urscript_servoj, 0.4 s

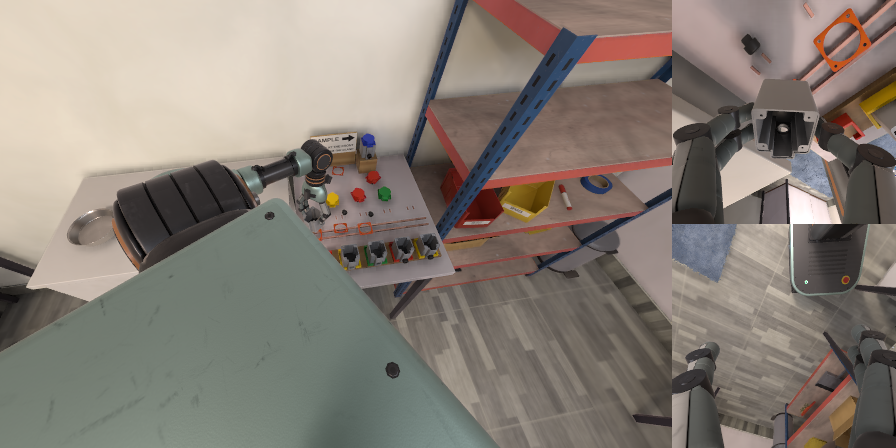R joints -46 9 138 6 -91 -83, 181 -254 99, 0 0 -100, 0 100 0, 126, tips 0 -75 146, 12 74 147, -12 74 147. L joints -8 49 91 54 -93 104, 336 479 95, -19 -8 -98, 22 -97 4, 49, tips 0 33 145, 12 -32 147, -12 -32 147. Torso joints 927. Base. Head 51 57. Camera 95 56 795, 34 42 -84, 78 -63 0
servoj([-0.7958, 0.1593, 2.4035, 0.1084, -1.5961, -1.4533]) # right
rq_move(0) # right
set_thumb([0.000, -0.075, 0.146]) # right
set_index([0.012, 0.074, 0.147]) # right
set_middle([-0.012, 0.074, 0.147]) # right
servoj([-0.1466, 0.8610, 1.5951, 0.9450, -1.6287, 1.8087]) # left
rq_move(157) # left
set_thumb([0.000, 0.033, 0.145]) # left
set_index([0.012, -0.032, 0.147]) # left
set_middle([-0.012, -0.032, 0.147]) # left
set_torso([0.927])
set_base([0.000, 0.000, 0.0000])
set_head([0.8942, 1.0002])

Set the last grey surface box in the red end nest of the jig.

servoj([-0.7960, 0.1602, 2.4036, 0.1091, -1.5955, -1.4527]) # right
servoj([-0.4688, 1.0091, 1.9226, 1.1300, -1.3334, 2.5825]) # left
rq_move(187) # left
set_thumb([0.000, 0.020, 0.142]) # left
set_index([0.012, -0.021, 0.145]) # left
set_middle([-0.012, -0.021, 0.145]) # left
set_head([0.8924, 1.0002])
